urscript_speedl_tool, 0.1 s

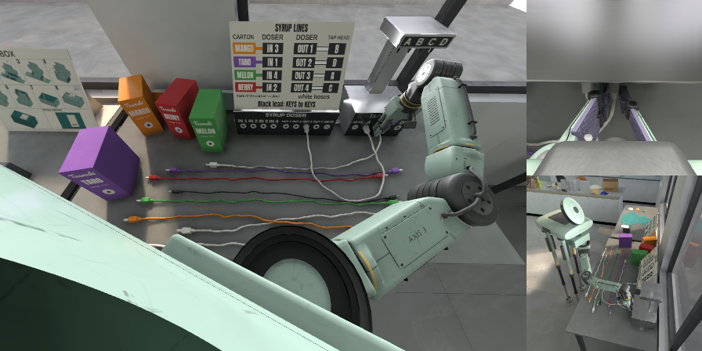R 468 486 536, 1 97 22, 100 0 -1, 15. Base. Head 24 57. Camera 551, 0 84 55, 100 0 0

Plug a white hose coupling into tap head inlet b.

speedl(in_tool([0.000, 0.000, 0.000, -0.01, -0.04, 0.03]), a=5)
rq_move(237)
set_base([0.000, 0.000, 0.00])
set_head([0.00, 0.00])
